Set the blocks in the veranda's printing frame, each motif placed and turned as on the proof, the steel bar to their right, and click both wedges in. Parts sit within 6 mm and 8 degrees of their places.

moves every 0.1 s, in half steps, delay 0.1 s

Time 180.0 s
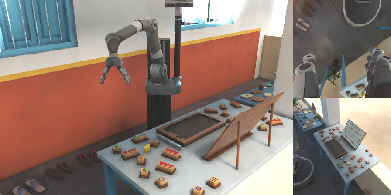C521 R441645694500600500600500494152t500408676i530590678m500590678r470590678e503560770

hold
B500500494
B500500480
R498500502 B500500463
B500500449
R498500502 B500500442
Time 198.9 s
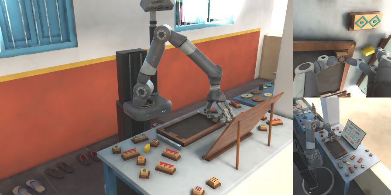C521 R602686624503595468567475431024t500474658i530603672m500522660r470603672e523562668

Rr500501499
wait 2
Rt500501499m500497498
R500502498t500501500m500499500
Rt500499500m500501500r500500501
R500496500t500497500m500503500
R500484500t500496500m500504500
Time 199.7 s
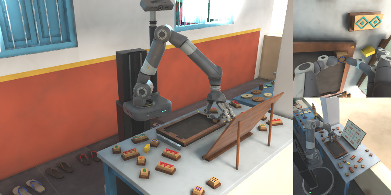C521 R602687624503595468567475431025t500474658i530605672m500522660r470604671e524563669

R502470500r500499500
R508460503500502500500t500499500i500508495m500503500r500508495
R519458507502504498500i500514491r500512491
R539474513504504497500i500514490m500501500r500514490
R554492517505508495500i500512491r500512491
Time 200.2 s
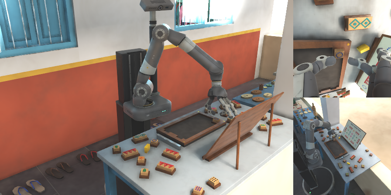C521 R604679625503595469566475430032t500471658i530611668m500527660r470610668e521561669

R574500522507510495500i500508493r500510492
R592500524507512491500
R602500522510514489500
R609500519510514487500r500504496
R609500513508514487500i500501499
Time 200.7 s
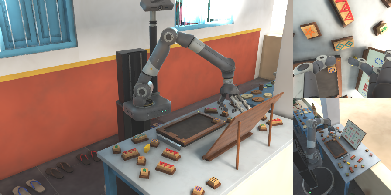C521 R626677631507597475557476421032t500471658i530624658m500527660r470621660e535568668

R612500507508514485500r500505496
R613500501508514485500r500503497
R612500493508514485500r500503497
R611500487506514483500
R609500482506514483500
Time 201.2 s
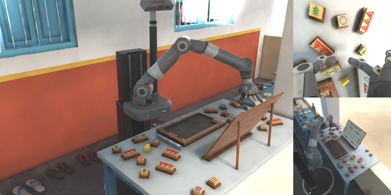C521 R657677632514597481542477412032t500471658i530624657m500527660r470624658e555582664

R604500478506514485500
R596502473504512484500
R580508474504510486500
R561514478502508488500
R543522483501506492500
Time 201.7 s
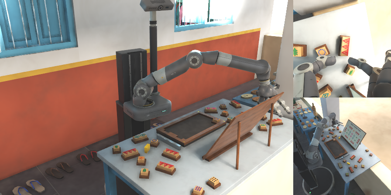C521 R685678626524596484528477407032t500471658i530625657m500527660r470625657e572604659

R528526488501504494500
R513520492
R504510497
hold
hold
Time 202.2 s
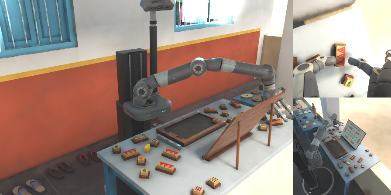C521 R691684624527595484524477406032t500471658i530625657m500527660r470625657e577613657

R500518498
R500536498
R500536498
R500520498t500504500m500495500
R500508500t500510500
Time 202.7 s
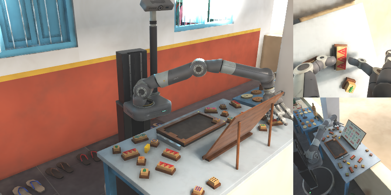C521 R692690623527595483524477406032t500471658i530625657m500527660r470625657e577614657

Rt500505500m500495500
R500502500t500499500m500499500
Rt500499498i500499501m500495497r500498501
Rt500500498i500494505m500493497r500494505
R498498500i500493506m500494498r500493506
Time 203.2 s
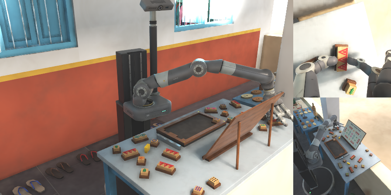C521 R692691623527595483524477406026t500474658i530624657m500524660r470624657e577614657

R498484502t500502499i500492506
R498468502t500503499i500492506r500493505
R491450505500498498500t500504499i500492506m500495498r500492506
R481440510500496498500t500505498i500492505m500494497r500492506
R461442517500496500500t500506498i500492505m500492497r500492505
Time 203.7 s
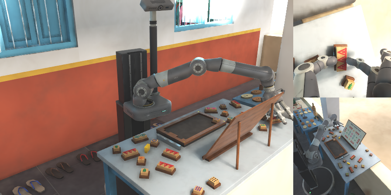C521 R691685624528595484524477406025t500474658i530614666m500522660r470614665e576611658

R444456525500494502500i500492505r500492505
R429476531500490502500i500492505m500491496r500492505
R417492531500490500500i500492505r500492505
R403498529500488500500i500492504r500492504
R393498528502486502500
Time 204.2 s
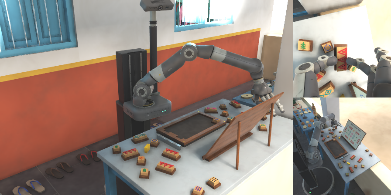C521 R675675631530594485531476408024t500475658i530602673m500522660r470603673e560587661

R386500521502486502500
R381502512500488502500t500506497i500497501r500497501
R379500502499486504500
R380500492501486504500
R381500482502486502500
